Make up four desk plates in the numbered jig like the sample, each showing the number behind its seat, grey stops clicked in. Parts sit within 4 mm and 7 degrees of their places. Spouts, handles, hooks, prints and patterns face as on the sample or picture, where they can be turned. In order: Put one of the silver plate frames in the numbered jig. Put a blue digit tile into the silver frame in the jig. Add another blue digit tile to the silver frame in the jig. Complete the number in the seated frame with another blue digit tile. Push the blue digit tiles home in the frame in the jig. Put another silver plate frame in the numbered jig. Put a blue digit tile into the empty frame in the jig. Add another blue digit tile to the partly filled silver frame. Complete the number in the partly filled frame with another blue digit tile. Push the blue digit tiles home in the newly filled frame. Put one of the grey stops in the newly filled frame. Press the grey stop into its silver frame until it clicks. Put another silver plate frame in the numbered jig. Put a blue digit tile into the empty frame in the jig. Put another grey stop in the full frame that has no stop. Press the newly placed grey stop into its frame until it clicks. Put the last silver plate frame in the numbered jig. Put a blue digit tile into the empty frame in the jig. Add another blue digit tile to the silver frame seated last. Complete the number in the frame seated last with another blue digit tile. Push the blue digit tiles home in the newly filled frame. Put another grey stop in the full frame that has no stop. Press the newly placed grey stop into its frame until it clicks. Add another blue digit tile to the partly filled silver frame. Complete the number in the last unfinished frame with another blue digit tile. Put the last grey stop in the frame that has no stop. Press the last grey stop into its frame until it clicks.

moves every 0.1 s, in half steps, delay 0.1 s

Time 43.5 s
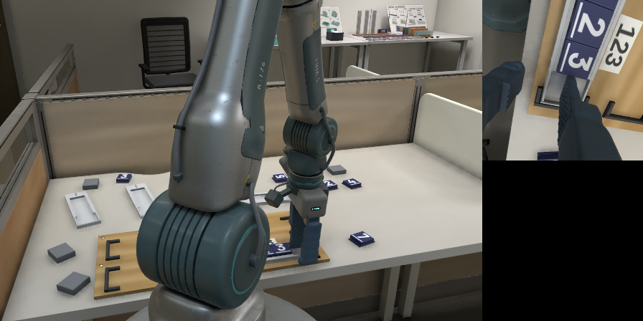C522 R528628445497600509477490597044e507481399

R498470502500496500519
R480460507502490500500
R461460516502480500500
R437468529500468500500
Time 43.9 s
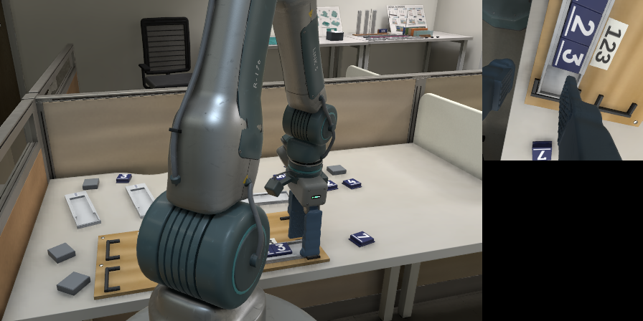C522 R525621447497599510469490594063e503478394

R416478541500456500500
R404486548500448500500
R396492550502446502500
R392496552502444504500
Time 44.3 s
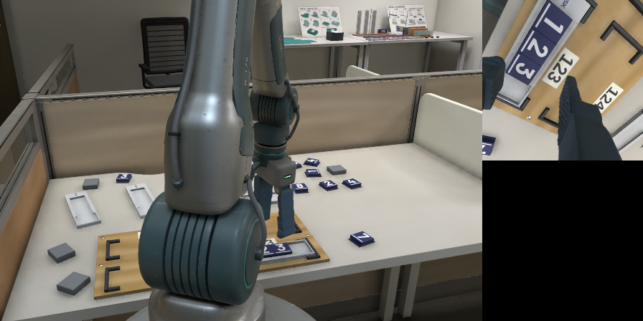C522 R505618457495600507437491577063e495478397

R392496552502442504500
R392498552502442502500
R392498552502444502500
R392498554500444504500
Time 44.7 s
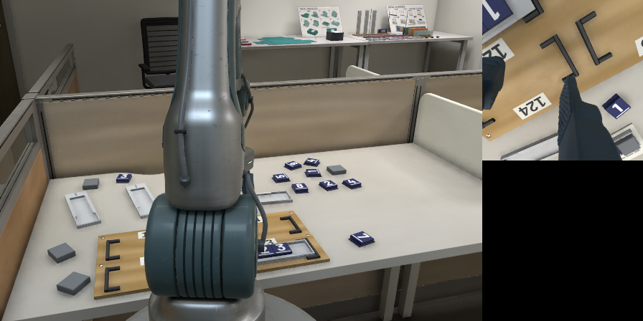C522 R481618469492600505411491544063e487481405

R392498554500444504500
R392500552500444504500
R392500552502442504500
R392504554502442504500
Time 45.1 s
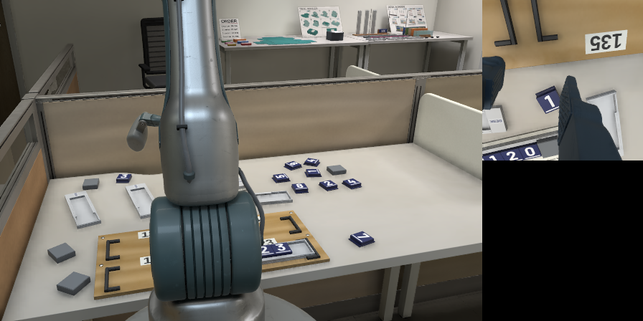C522 R458618481490600500401490503063e478486415

R394510552500444504500
R404520546500450504500
R418528539502458504500
R443530528502470502500
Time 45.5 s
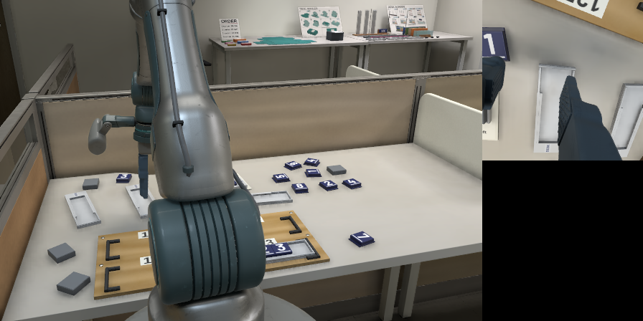C522 R437622491490599496407489466063e467495425

R463528519500482502500
R484516509500492502500
R496504502
hold
